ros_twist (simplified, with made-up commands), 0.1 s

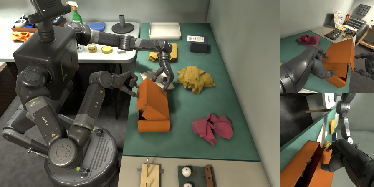R 450 -54 924, 73 8 -68, -13 99 -2, 33, tips 15 13 125, 15 80 126, 6 43 74, -10 41 66, -21 39 60. L 547 15 898, -46 -61 -65, -79 61 -1, 33, tips 15 -14 124, 15 -81 125, 6 -43 74, -10 -40 66, -22 -39 59. Base. Camera 606 -821 1609, -13 73 -67, 99 15 -3

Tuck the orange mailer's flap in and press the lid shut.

right_twist: {linear: {x: 0.065, y: 0.008, z: -0.062}, angular: {x: 0.09, y: -0.20, z: 0.01}}
right_gripper: {position: 0.034}
right_thumb: {thumb_x: 0.000, thumb_y: 0.000, thumb_z: 0.000}
right_index: {index_x: 0.000, index_y: 0.000, index_z: 0.000}
right_middle: {middle_x: 0.000, middle_y: 0.000, middle_z: 0.000}
right_ring: {ring_x: 0.000, ring_y: 0.000, ring_z: 0.000}
right_little: {little_x: 0.000, little_y: 0.000, little_z: 0.000}
left_twist: {linear: {x: -0.008, y: 0.009, z: -0.016}, angular: {x: 0.00, y: 0.00, z: 0.00}}
left_gripper: {position: 0.033}
left_thumb: {thumb_x: 0.000, thumb_y: 0.000, thumb_z: 0.000}
left_index: {index_x: 0.000, index_y: 0.000, index_z: 0.000}
left_middle: {middle_x: 0.000, middle_y: 0.000, middle_z: 0.000}
left_ring: {ring_x: 0.000, ring_y: 0.000, ring_z: 0.000}
left_little: {little_x: 0.000, little_y: 0.000, little_z: 0.000}
cmd_vel: {linear: {x: 0.000, y: 0.000}, angular: {z: 0.00}}
